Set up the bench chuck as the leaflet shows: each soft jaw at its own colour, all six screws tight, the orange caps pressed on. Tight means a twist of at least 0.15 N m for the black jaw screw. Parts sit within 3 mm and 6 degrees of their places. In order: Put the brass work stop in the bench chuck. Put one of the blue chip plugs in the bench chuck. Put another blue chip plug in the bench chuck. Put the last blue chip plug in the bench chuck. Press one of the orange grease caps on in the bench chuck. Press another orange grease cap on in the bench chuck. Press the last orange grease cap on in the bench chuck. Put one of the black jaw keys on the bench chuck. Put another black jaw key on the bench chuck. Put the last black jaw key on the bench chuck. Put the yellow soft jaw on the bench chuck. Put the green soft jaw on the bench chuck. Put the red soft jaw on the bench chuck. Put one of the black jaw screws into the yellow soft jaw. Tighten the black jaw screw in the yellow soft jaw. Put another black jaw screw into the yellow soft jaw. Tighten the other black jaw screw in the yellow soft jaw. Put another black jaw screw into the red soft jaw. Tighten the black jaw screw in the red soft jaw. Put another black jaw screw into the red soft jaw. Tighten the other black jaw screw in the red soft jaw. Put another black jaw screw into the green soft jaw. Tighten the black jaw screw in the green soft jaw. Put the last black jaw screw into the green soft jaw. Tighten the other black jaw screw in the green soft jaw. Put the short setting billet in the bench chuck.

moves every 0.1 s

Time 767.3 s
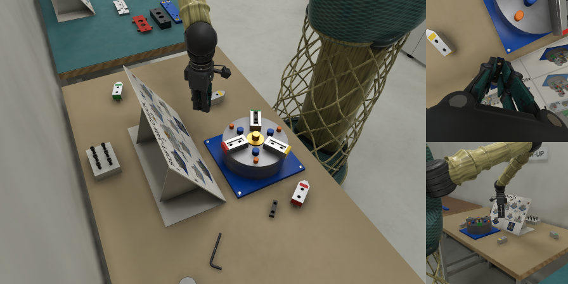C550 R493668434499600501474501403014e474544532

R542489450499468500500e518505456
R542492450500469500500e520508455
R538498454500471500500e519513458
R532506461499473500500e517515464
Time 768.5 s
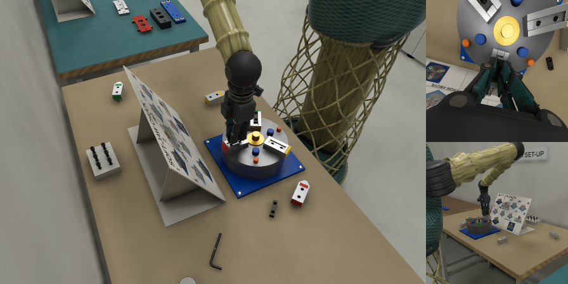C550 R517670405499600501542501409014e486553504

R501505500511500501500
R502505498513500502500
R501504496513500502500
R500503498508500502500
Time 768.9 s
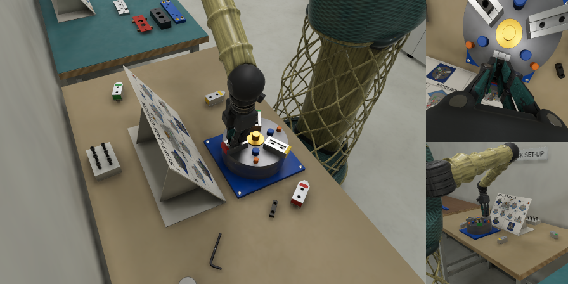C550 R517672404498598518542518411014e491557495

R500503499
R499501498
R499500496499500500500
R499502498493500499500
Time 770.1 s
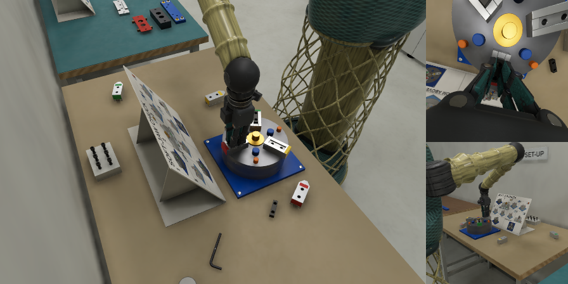C550 R517675405500600500542500409014e485556504

hold
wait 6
R500500500
hold
R500500501
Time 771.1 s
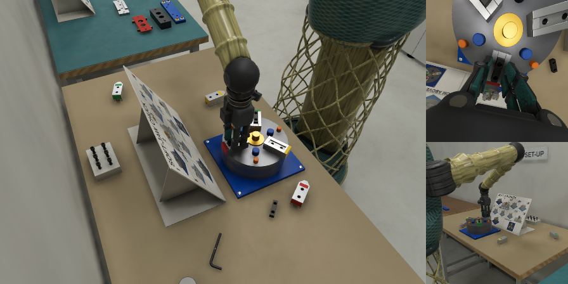C550 R517675405500600500542500409030e485556504

hold
R500500500
R500499500
R500493500
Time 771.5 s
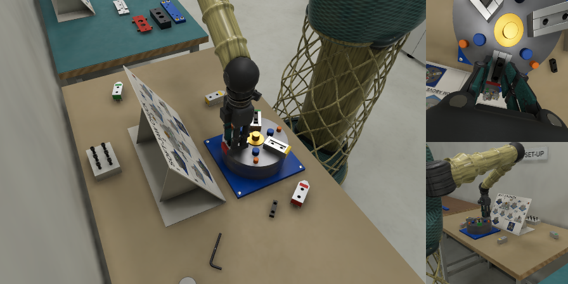C550 R517674405500600500542500409030e485556504

R501487499500501500500
R504482496500506500500
R508481492500513500500
R514485484500523500500
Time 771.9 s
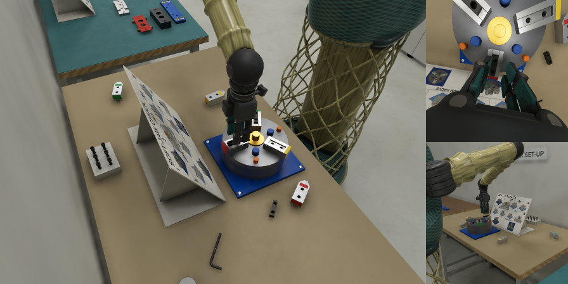C550 R519667402500600500528500404030e486552504

R520490476500532500500
R524496471500539500500e526493470
R526502469500541500500e530495467
R527506469500542500500e531499467
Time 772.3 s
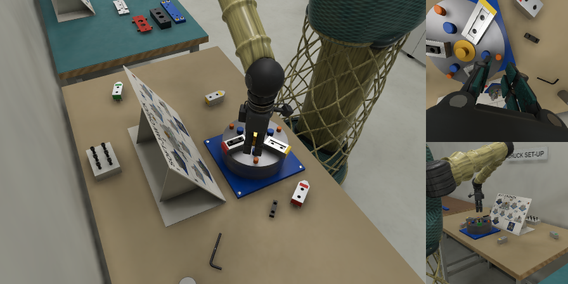C550 R530666389500600500470500405030e497549491

R527508470500543500500e531503468
R526512470500543500500e532505469
R524517471500542500500e533508470
R523522474499542500500
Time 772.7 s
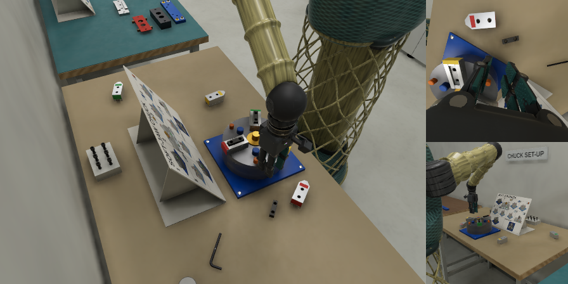C550 R541672376500600501418501443030e511552477

R520526477499543500500
R514528483499543500500
R509530489499542500500e522514482
R505527494499539501500e520508486
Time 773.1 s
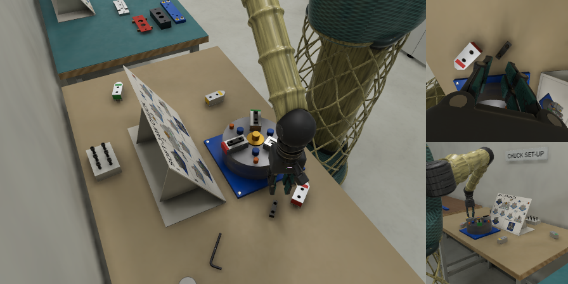C550 R546685369500600500400500504030e523559467

R503521497500534501500e511510492
R501514499500524500500e499514498
R500510500499515500500e497510500
R499504500499508500500
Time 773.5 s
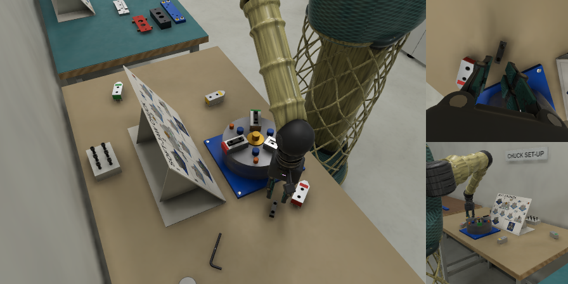C550 R547691369500600500407500536030e525564465

hold
hold
hold
R498502497
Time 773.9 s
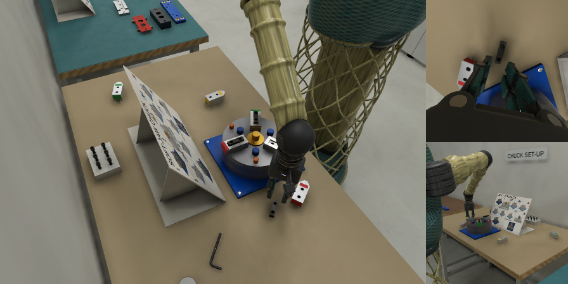C550 R547691368500600500407500537030e525564465

R497504493
R496507489500499500500
R495511486
R496515488500499500500
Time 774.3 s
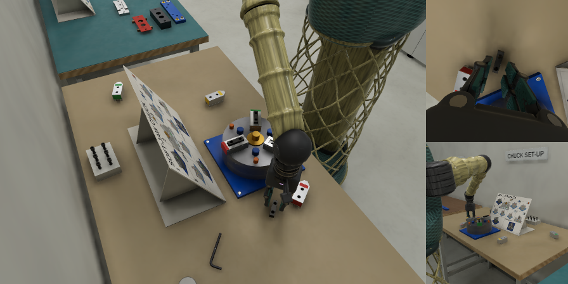C550 R545695363500600500407500536030e526570463

R497518493
R498515497500499501500
R500510499
hold
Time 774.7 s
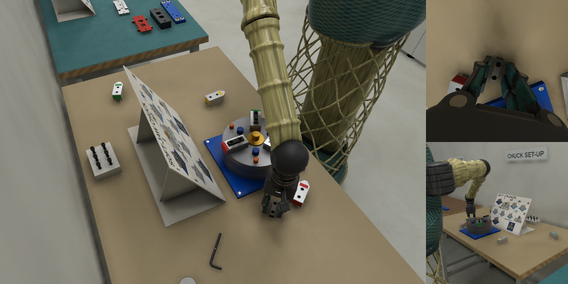C550 R544701362500600501406500535030e528577462

hold
hold
R500500500
R500500500500500500470
hold
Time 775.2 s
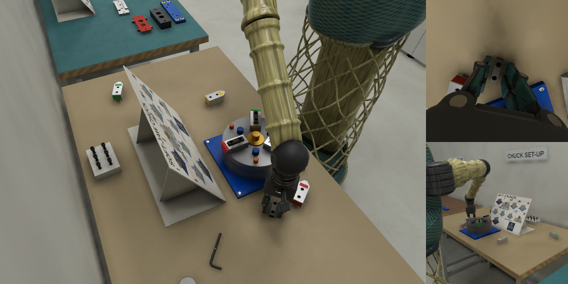C550 R544701362500600500406500535030e528577462

hold
hold
hold
hold
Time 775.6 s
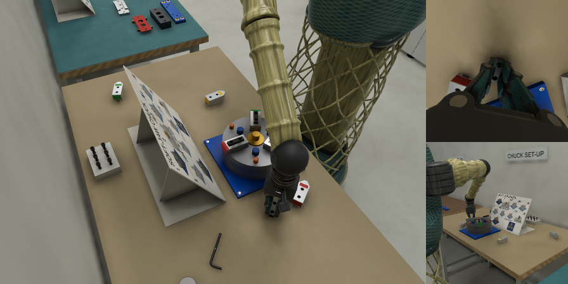C550 R544701362500600500406500535013e528577462

R500493500
R500485501500502500500
R501475503500508500500
R501469507500516499500
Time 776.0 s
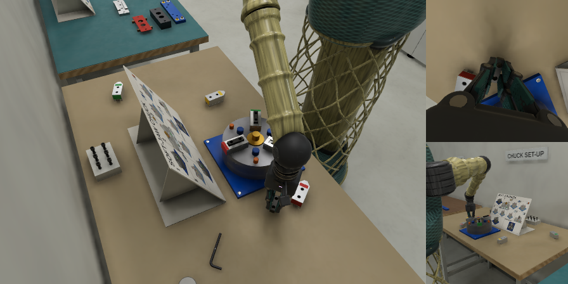C550 R544693363500600500410500543014e527572462

R501462514500526500500e497454508
R502460522500535500500e492451513
R503463529501538500500e488454518
R503469532501538499500
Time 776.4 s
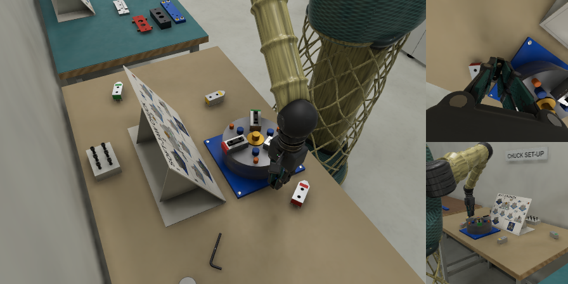C550 R546677373499600499443500582014e524552468

R503473537501540499500
R505475542501542499500
R505479544501544500500
R504484544501544500500e519452513
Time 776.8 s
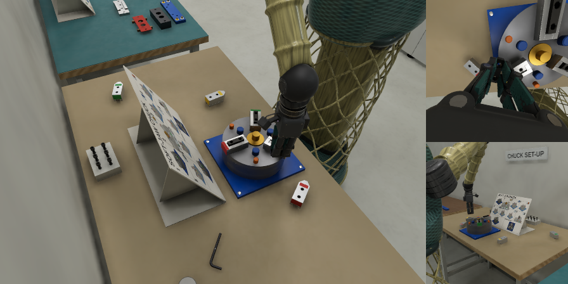C550 R547667391499600499504501600014e526529476

R503495537501541499500e512469510
R502505528501538499500e497489508
R501511518501530500500e495501503
R500512508501519500500e501503498
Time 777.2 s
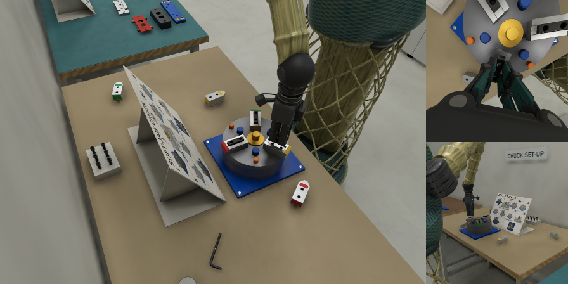C550 R548669402500600500552501585014e528520479

R501508502501510500500e504503496
R501502500e503500498
hold
hold
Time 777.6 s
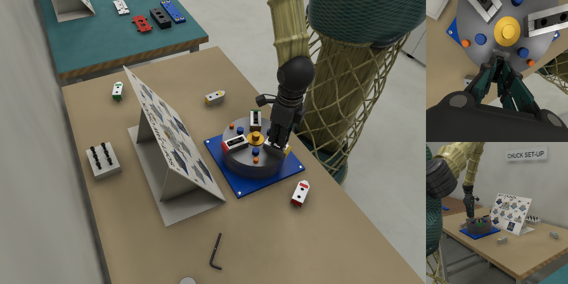C550 R548671402499600500557500582014e530521478

R500500500503500495500
R501501499507500491500
R499503498508500489500
R498504498508500489500
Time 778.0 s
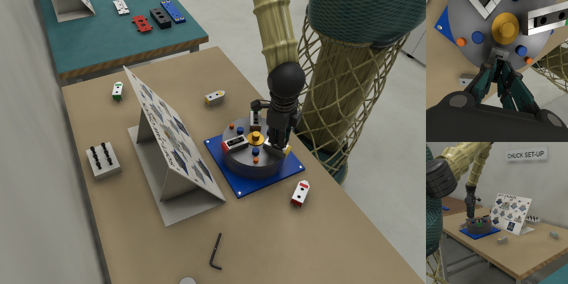C550 R548671402512599510556485581014e520529480

R499504499505500493500
R500503499
R498501499
R496500499499500502500
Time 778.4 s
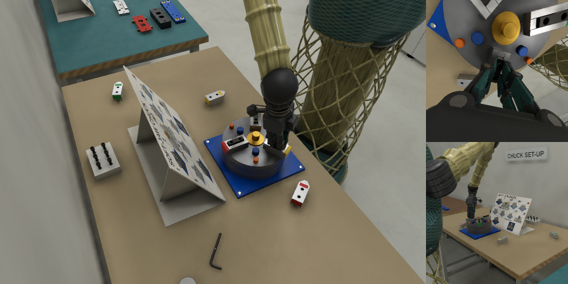C550 R547673401516598513556481581014e515535480

R497502501495500506500
R500503502491500511500
R502503502492500512500
R502503502494500509500
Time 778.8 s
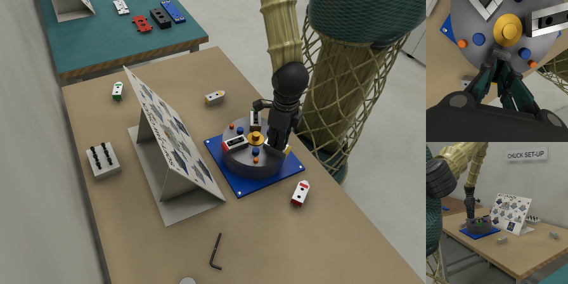C550 R548674402502600502557497582014e524527478

R501503501
hold
hold
hold
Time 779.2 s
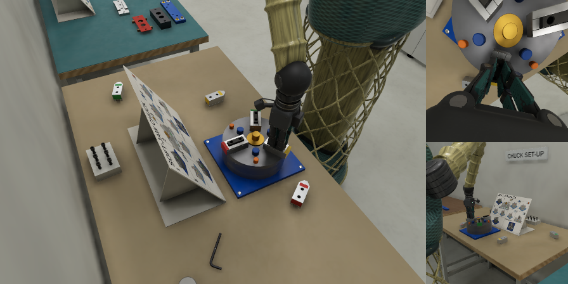C550 R548674402501600500557500582014e528524477

hold
hold
hold
R500500500500500500536
hold
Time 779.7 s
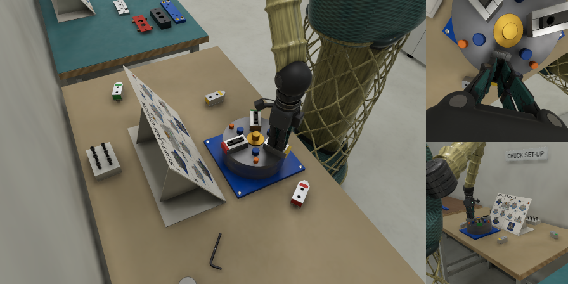C550 R548674402500600500557500582018e528524477

hold
R500500500
hold
hold
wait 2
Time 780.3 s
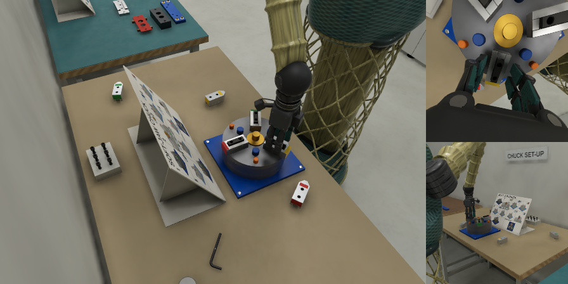C550 R548674402500600500557500582050e528524477

R500493501
R500485503500499501500
R495479513500497501500
R490477525500494500500
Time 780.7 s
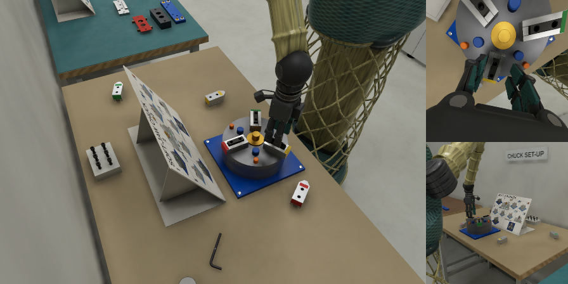C550 R547667406499600500554501584050e528519480

R482481539500489499500
R477489551500484500500
R475495556500482500500
R475498556501480500500
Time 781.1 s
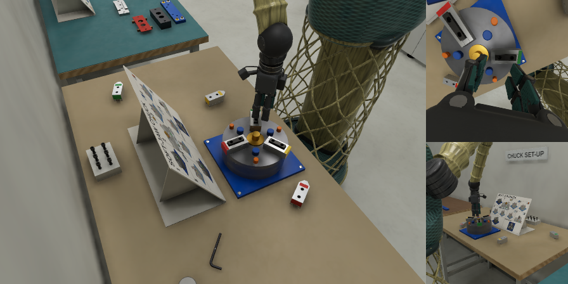C550 R537663428500600499532501595050e518509495

R475501556501479500500
R475502556501480500500
R474503557501480500500e476492538
R475504556501479500500
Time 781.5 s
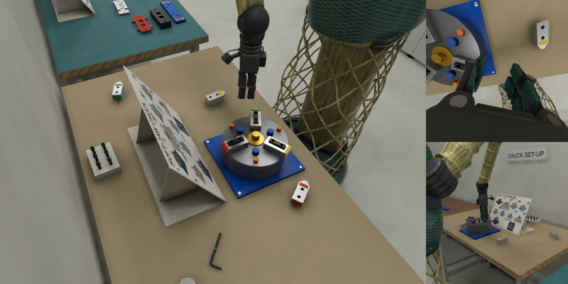C550 R526664453500600499501501600050e506505513

R476508556501479500500
R476513555501480500500
R477520551500480500500
R479526547500480500500
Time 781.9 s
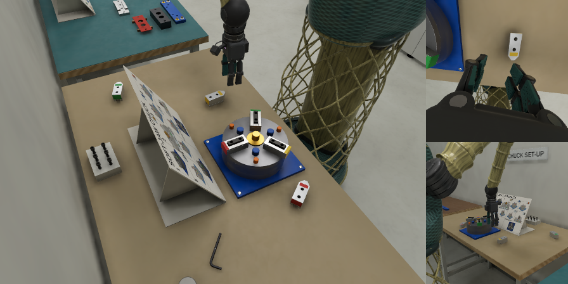C550 R516671477501600499470501595050e496506528

R484532536501482501500
R490534523501484501500
R496528511501488500500
R498518504501493500500
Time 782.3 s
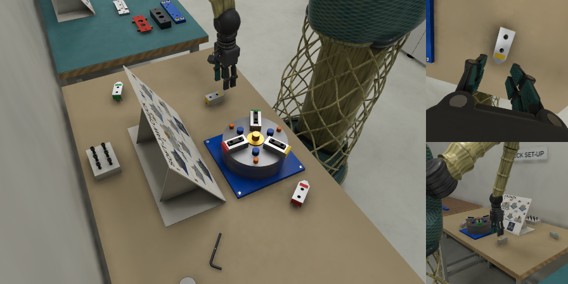C550 R512684486501600500450500586050e490514527

R499509501500497501500
R500502500
hold
hold
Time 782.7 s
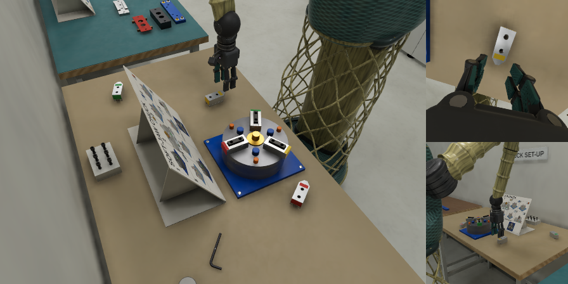C550 R512686486500600500449500586050e490516525

R495502497
R490504494
R485508491
R483513489
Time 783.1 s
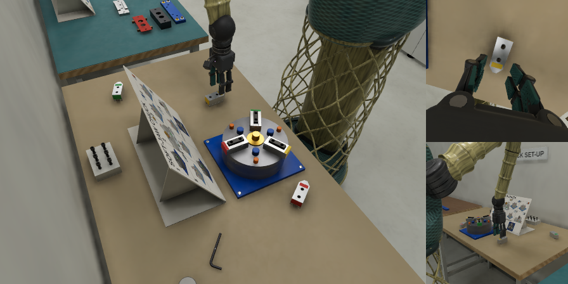C550 R507688483500600500449500586050e488518525

R486519491500501500500e494518491
R492522494
R497520497
R500514500
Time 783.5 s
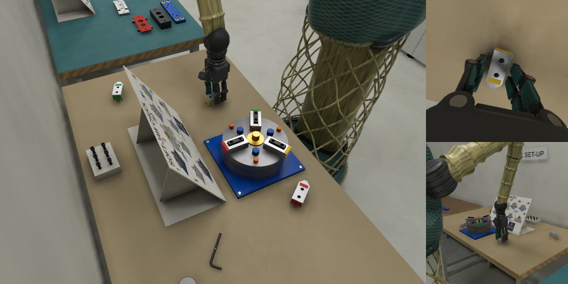C550 R503697481500600500449500586050e486527521

R500507500
hold
hold
hold
R500499500500500500460
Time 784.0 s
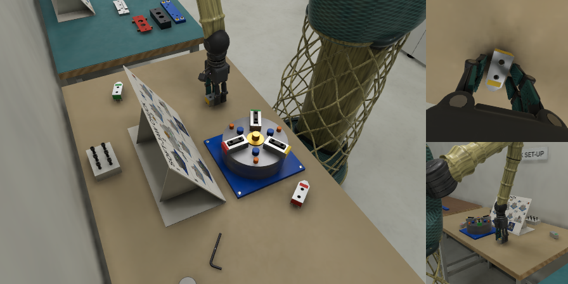C550 R503699481500600500449500586050e486528520

R500500500500500500460
R501500500500500500460
R501500500500500500466
hold
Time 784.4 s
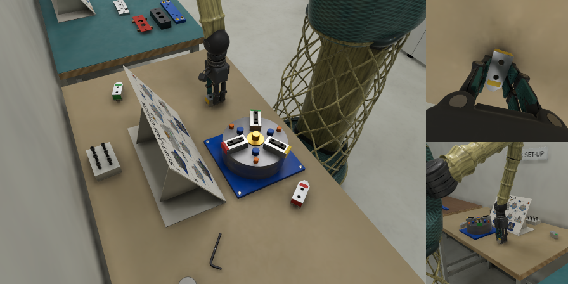C550 R503698481500600500449500586033e486528520

hold
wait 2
R500493500
R501484499500499500500
R503470496500494500500
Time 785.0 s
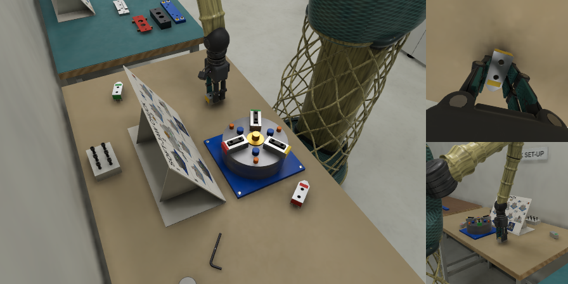C550 R503695481500600500449500586033e486525522

R505459491500488500500
R512454480500479500500
R518455469500472500500
R523461459501467500500
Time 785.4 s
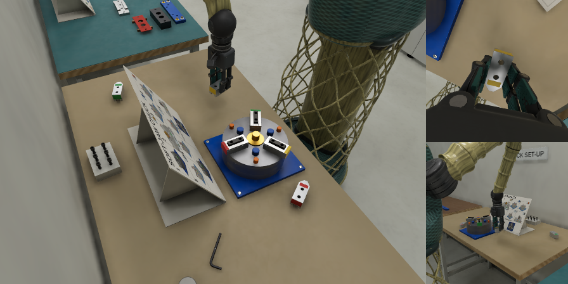C550 R508677473500600500426500567033e488515531

R526468453500465500500
R529477450500465500500
R530482448500465500500
R530486447499465500500
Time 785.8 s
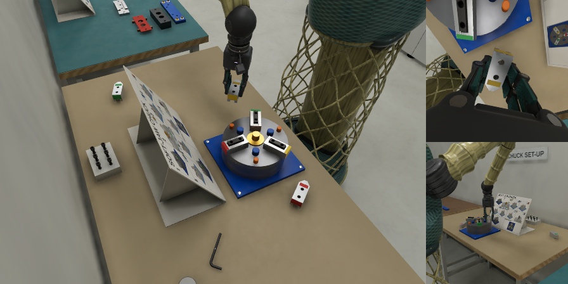C550 R520665451499600501402499519033e489518524

R530488446499465499500
R531490446499465499500e509518467
R531492446499465500500
R531494446499464501500
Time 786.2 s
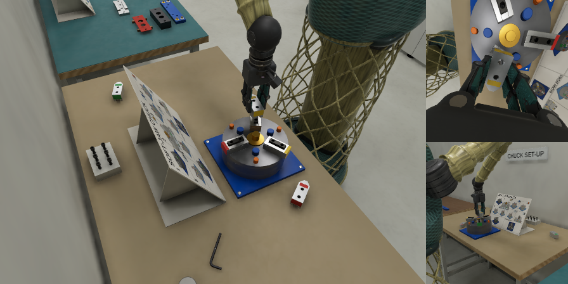C550 R533661427500600501406500466033e493526509

R530497447499465500500
R527504453499468500500
R522510462499472500500
R514513477499479500500
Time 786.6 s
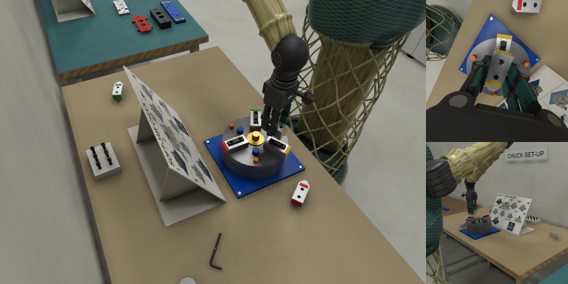C550 R545662406500600501434500425033e499538494

R506512489499487500500
R501507497499494500500
hold
R500500501
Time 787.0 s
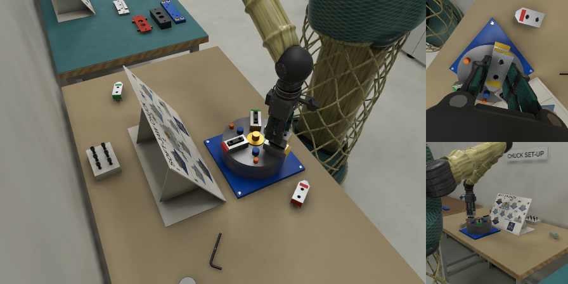C550 R547666403500600500443500418033e499542492

hold
R500500500499500501500
R501502502495500504500
R503505505491501507500
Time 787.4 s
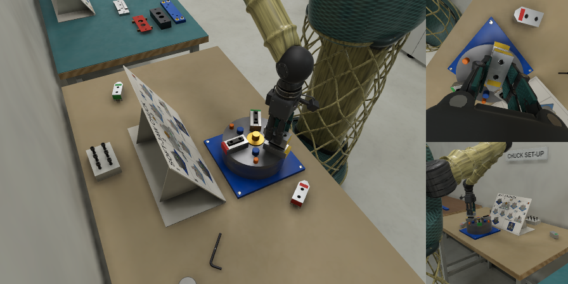C550 R547667403497600497443496418033e500540492

R504505506489500508500e517474496
R504503505489500507500
R502503503493500504500
R501503501
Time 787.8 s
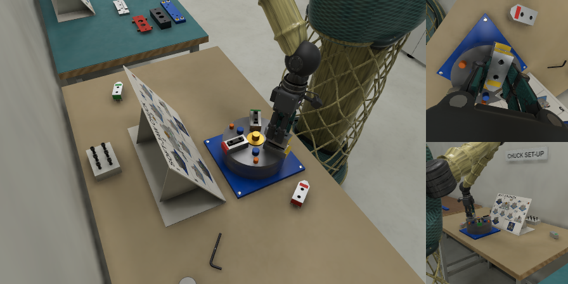C550 R548669405487598482444478420033e506532490

R499502498
R497500496501500500500
R497501496506500497500
R497502496511500493500
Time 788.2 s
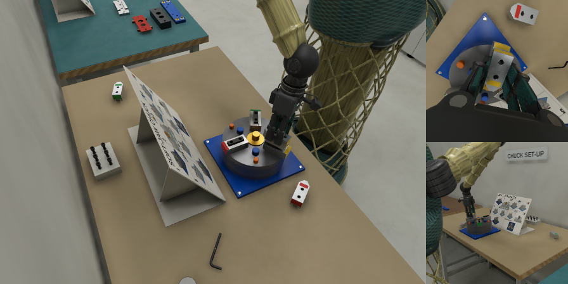C550 R547669404489598486444483419033e505534490

R498504497511500491500
R498506498509500493500
R500503499505500496500
hold
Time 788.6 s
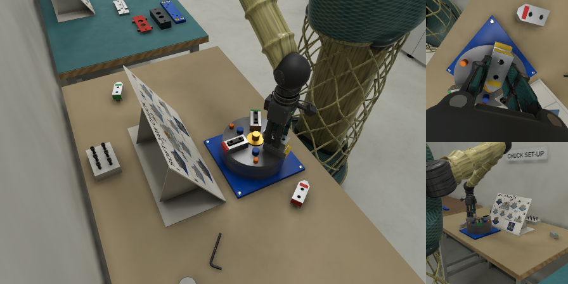C550 R546671403500600500443500418033e500544490

hold
hold
R500500500500500500500
hold
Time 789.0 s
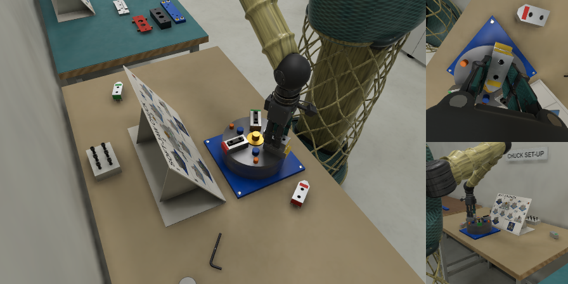C550 R547671403500600500443500418033e500544490

hold
hold
R500499500
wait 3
R500499500500500500516
R500500500
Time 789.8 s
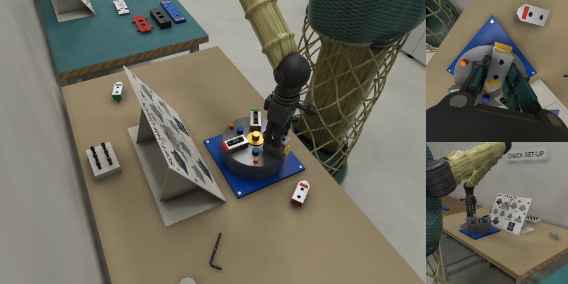C550 R546671403499600500443500418038e500544490

hold
hold
R501500500
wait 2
R500499500
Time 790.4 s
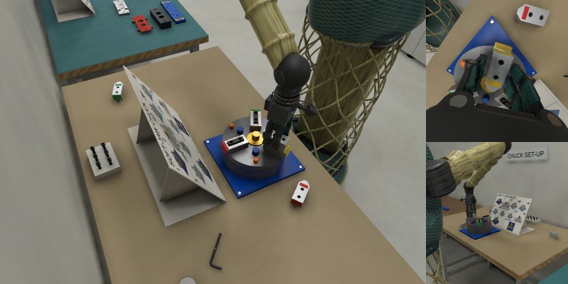C550 R547671403499600500443500418050e500544490

R500493501
R500486501500501500500
R497472504500504500500
R492462509500508500500
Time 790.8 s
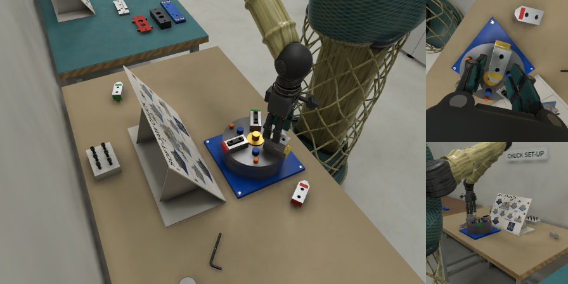C550 R546662404499600500440500420050e500540493

R480465521500517500500
R469476534500527500500
R460489542500536500500e485472539
R456501545501541499500e487476538
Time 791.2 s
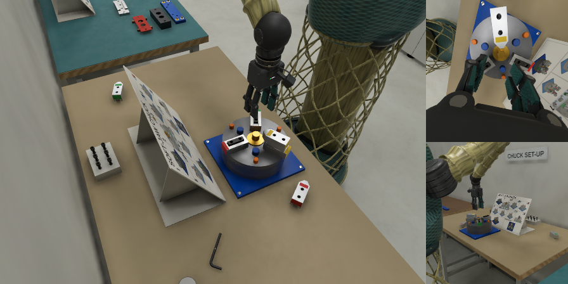C550 R531653420499600500411499455050e494526508

R455509546501543499500e487482536
R456512546501544500500
R456512546501544500500
R456513546501544500500
